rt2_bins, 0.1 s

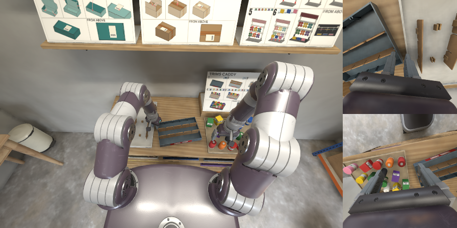R 345 -273 1047, 0 0 -100, 0 100 0, 94. L 485 137 909, 6 -2 -100, 37 93 0, 26. Base. Camera 15 2 1754, 57 2 -82, 4 -100 0

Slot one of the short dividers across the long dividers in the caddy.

0 128 128 128 128 128 128 0 130 139 128 128 128 143 185 128 128 128
